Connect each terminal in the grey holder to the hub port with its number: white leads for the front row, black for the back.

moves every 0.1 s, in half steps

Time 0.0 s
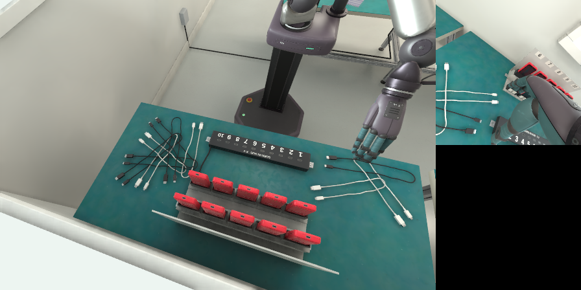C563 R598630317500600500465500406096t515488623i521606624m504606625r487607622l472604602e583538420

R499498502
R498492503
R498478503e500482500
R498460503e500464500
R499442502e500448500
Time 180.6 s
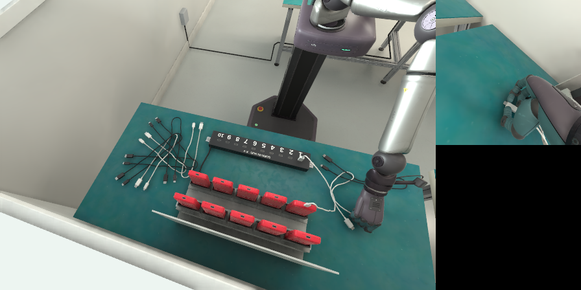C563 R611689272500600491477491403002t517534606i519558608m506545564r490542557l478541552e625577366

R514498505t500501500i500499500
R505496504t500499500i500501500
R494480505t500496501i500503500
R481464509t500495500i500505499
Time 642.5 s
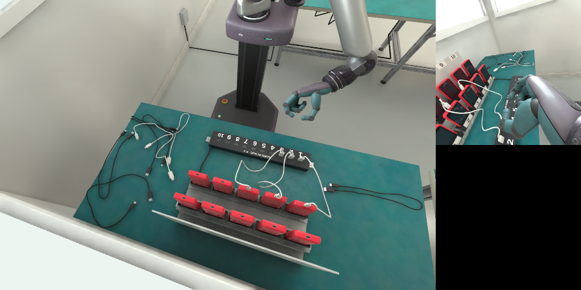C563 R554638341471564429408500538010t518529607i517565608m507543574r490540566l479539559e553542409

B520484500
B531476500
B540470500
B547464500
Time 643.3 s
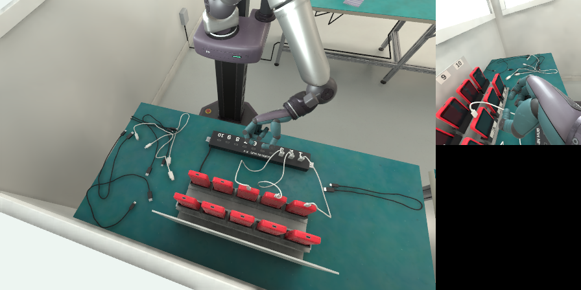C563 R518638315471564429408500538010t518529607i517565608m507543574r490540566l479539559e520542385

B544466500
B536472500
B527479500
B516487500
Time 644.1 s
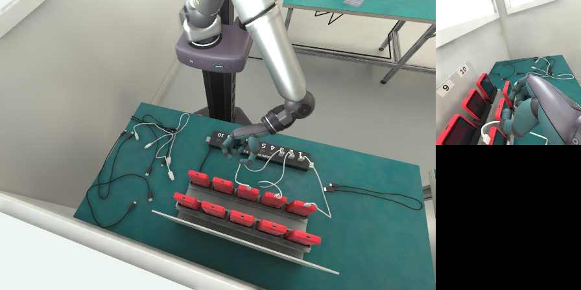C563 R504638305471564429408500538010t518529607i517565608m507543574r490540566l479539559e502541372

hold
R496498502
hold
hold
R485494507507488498500
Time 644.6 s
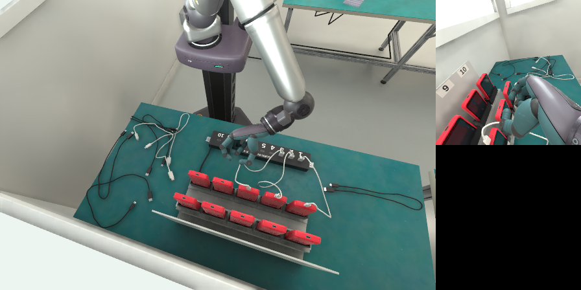C563 R503638305471564429408500538010t518529607i517565608m507543574r490540566l479539559e502541372

R472492511512476497500
R462492514519464494500
R460494518524456495500
R460496518525454496500
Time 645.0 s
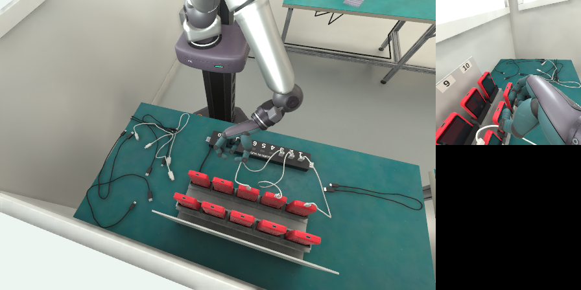C563 R499637306483570431403500524010t518529607i517565608m507543574r490540566l479539559e496535376

R460498518527452497500
R457500518527452500500
R457500518527452500500
R455502517526452502500
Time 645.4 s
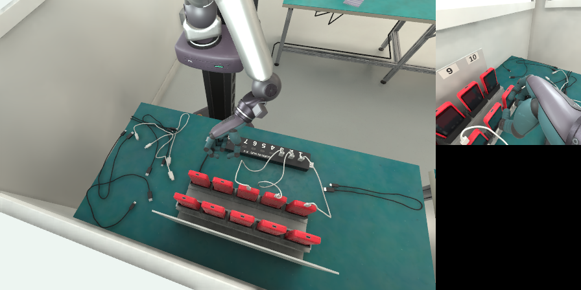C563 R494638309500579439400499499010t518529607i517565608m507543574r490540566l479539559e488529382

R454502518525452503500
R454502518525450506500
R453502520524450508500
R453504520524450508500
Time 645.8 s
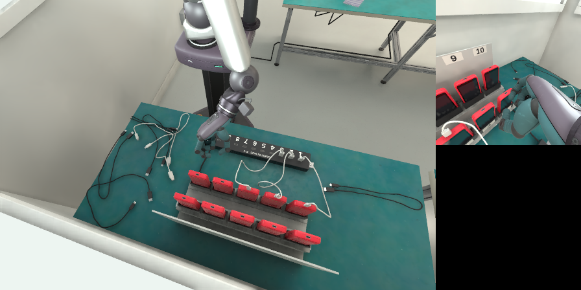C563 R488638311512587452404498473010t518529607i517565608m507543574r490540566l479539559e480524389

R451506519523452509500
R450506520522452511500
R450506520521450513500
R450506520519450514500
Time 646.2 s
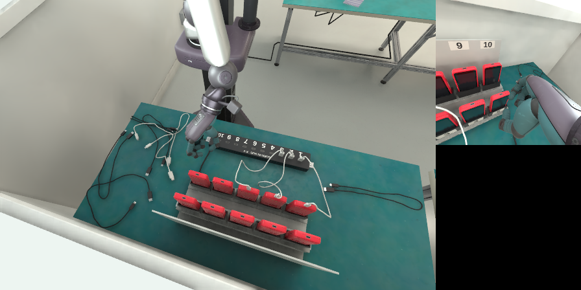C563 R481640315518592466414498450010t518529607i517565608m507543574r490540566l479539559e475521394

R452506522517450515500
R449508522515450516500
R449510522514450515500
R448510524514450515500
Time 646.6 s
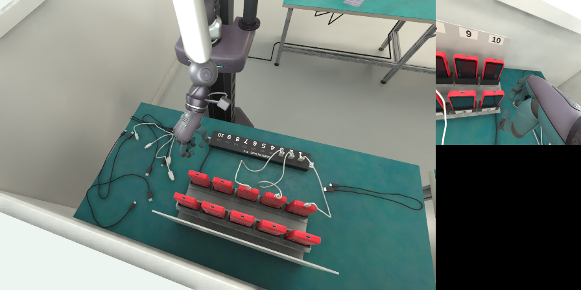C563 R474641318517596479430497428010t518529607i517565608m507543574r490540566l479539559e472519397

R449510525511450516500
R449510525510448517500
R449510525508448516500
R449512525505448516500
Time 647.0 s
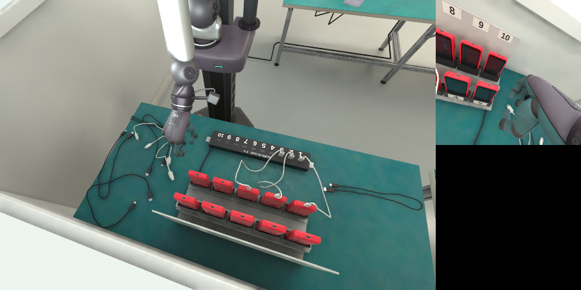C563 R466643321513598489452496412010t518529607i517565608m507543574r490540566l479539559e466519400

R448512526505448516500
R445514527504448515500
R445512527502448514500
R445514527501448513500
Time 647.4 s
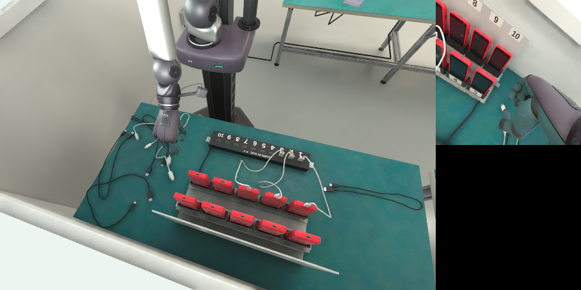C563 R458646325507600495478496403010t518529607i517565608m507543574r490540566l479539559e453521403

R448514526501446513500
R448514526499446512500
R447514525497446510500
R445514527496446509500
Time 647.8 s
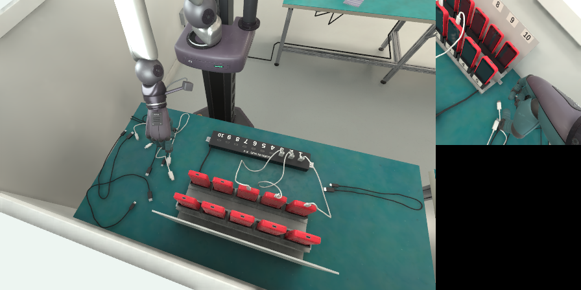C563 R450648329502600496506496400010t518529607i517565608m507543574r490540566l479539559e435526410

R445514527496446509500
R443514527495446506500
R443516527495446506500
R443516527496446505500
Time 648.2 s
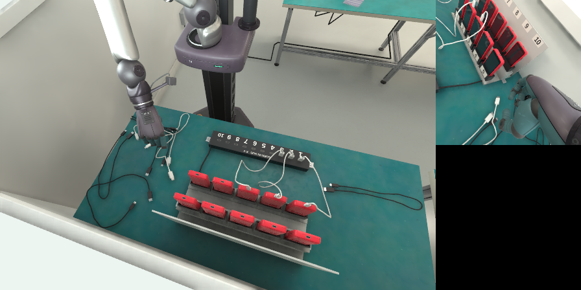C563 R442650333499600494534495406010t518529607i517565608m507543574r490540566l479539559e416537421

R445518527495446504500e413594570
R445518527496446502500e424594563
R448518526497446500500e434594553
R448518526497446500500
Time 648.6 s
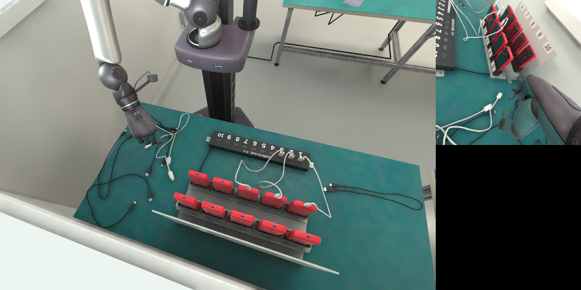C563 R433653337499600492559494420010t518529607i517565608m507543574r490540566l479539559e404551431

R448520526498446499500
R448520526500446500500
R449522525501446498500
R451520523501444498500
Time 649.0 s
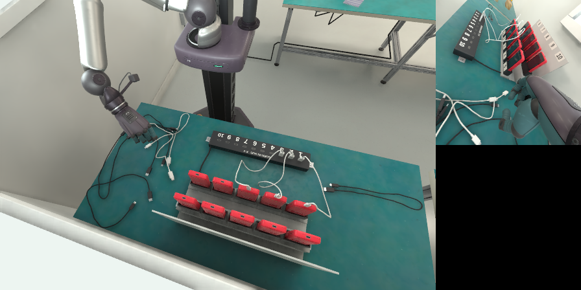C563 R425656340502600492579493440010t518529607i517565608m507543574r490540566l479539559e397564436

R451522523502444497500
R452522524504444498500
R453522523504446498500
R456522522504446498500
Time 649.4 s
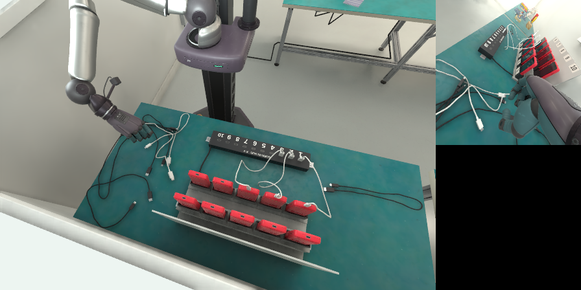C563 R418660344505600494593493465010t518529607i517565608m507543574r490540566l479539559e394573433

R457524521504446498500
R459524519507446498500
R459526519508446499500
R463526517507446500500
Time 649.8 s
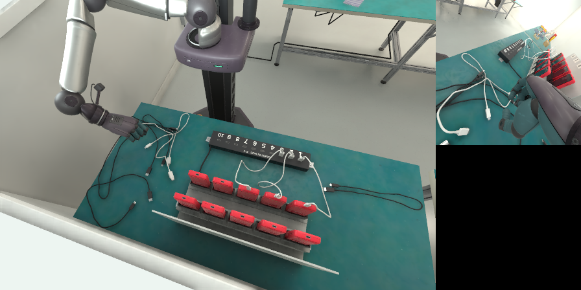C563 R411664347508600498599492492010t518529607i517565608m507543574r490540566l479539559e392580426

R465526517507446500500
R468526516507446500500
R469530515509446502500
R469542515507452500500
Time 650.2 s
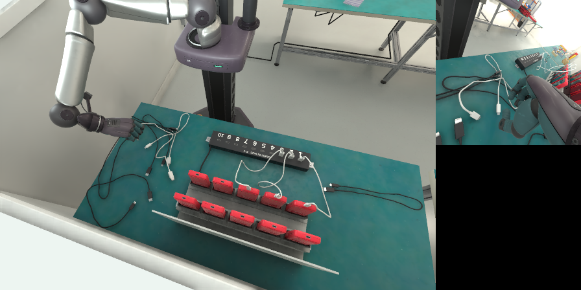C563 R406668349508600504598491520010t518529607i517565608m507543574r490540566l479539559e393584417

R469552515506460502500e504544454
R476546512504472501500e504538468
hold
hold
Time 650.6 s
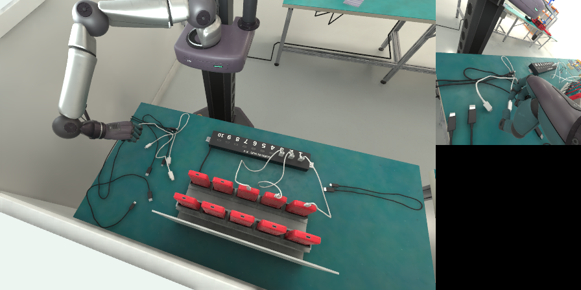C563 R402675351507599508592491537010t518529607i517565608m507543574r490540566l479539559e393589411

hold
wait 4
R504500501
hold
hold
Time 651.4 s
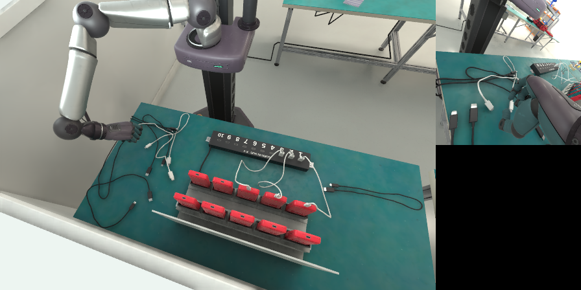C563 R401675351507599508592491538010t518529607i517565608m507543574r490540566l479539559e393590410

R502502501513506499500t500499500i500501500
R499504502527512500500
R496510505538516498500
R492514507544516498500
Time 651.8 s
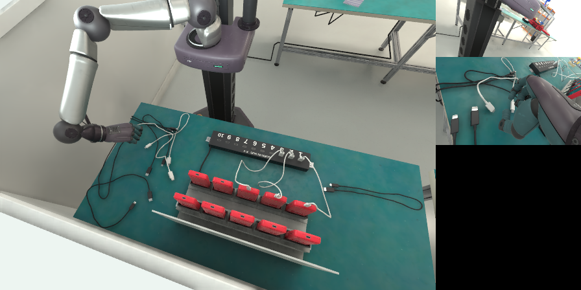C563 R401676352508598518594487533011t518528607i517566608m507543574r490540566l479539559e395592406

R493518510545516496500
R493522512546516494500
R494526515545514493500
R494530518542512494500
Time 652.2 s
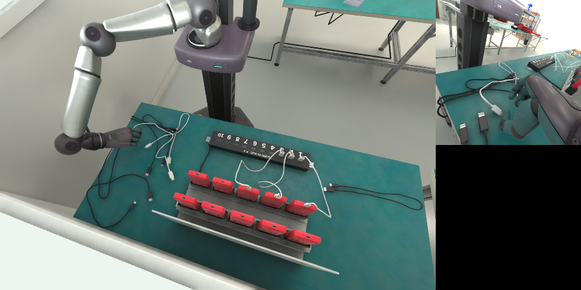C563 R400679354513591539595478521011t518528607i517566608m507543574r490540566l479539559e398599397

R497534520531508495500
R501536523
R503526520
hold
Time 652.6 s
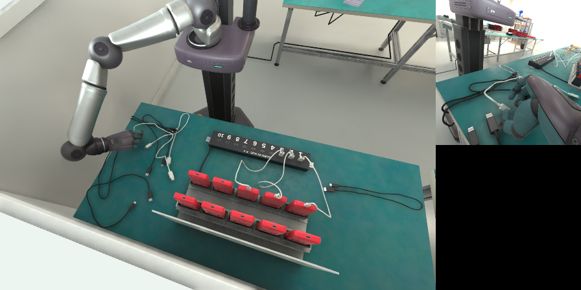C563 R400684357517585551595473514011t518528607i517566608m507543574r490540566l479539559e400607393

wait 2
R502500501
hold
R502500501t500501500i500499500
R500502503496502499500
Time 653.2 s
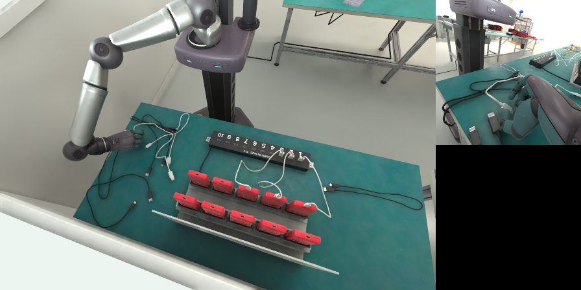C563 R400685358516585551595473514011t518528607i517566608m507543574r490540566l479539559e400607393

R500506507491504498500
R498510509491506498500
R499512512493506500500
R500514510496504499500t500499500
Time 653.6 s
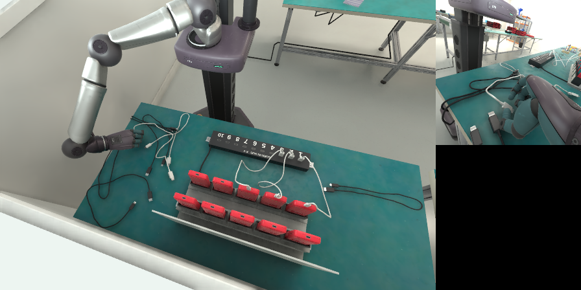C563 R400685358517587547596474513009t517530606i517565608m507543574r490540566l479539559e399606395

Rt500503500i501495500
hold
Rt500503501i500494500
Rt500502501i500495500
